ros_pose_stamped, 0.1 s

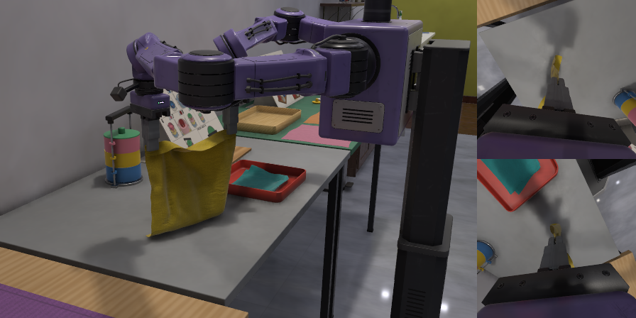R 392 48 238, -1 0 -100, -90 44 1, 2. L 497 264 238, 0 0 -100, 90 -43 0, 2. Base. Camera -155 1262 577, 38 -88 -30, -92 -40 1
right_pose: {position: {x: 0.3924, y: 0.0483, z: 0.2380}, orientation: {x: 0.529, y: -0.849, z: -0.003, w: 0.003}}
right_gripper: {position: 0.0020}
left_pose: {position: {x: 0.4966, y: 0.2643, z: 0.2377}, orientation: {x: -0.846, y: -0.533, z: -0.002, w: 0.002}}
left_gripper: {position: 0.0020}
base: {forward: 0.0000, left: 0.0000, turn_left: 0.000}

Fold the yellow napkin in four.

right_pose: {position: {x: 0.3745, y: 0.0583, z: 0.2661}, orientation: {x: 0.480, y: -0.877, z: -0.002, w: 0.002}}
right_gripper: {position: 0.0002}
left_pose: {position: {x: 0.5034, y: 0.2617, z: 0.2653}, orientation: {x: -0.876, y: -0.482, z: -0.001, w: 0.001}}
left_gripper: {position: 0.0007}
base: {forward: 0.0002, left: 0.0000, turn_left: 0.000}
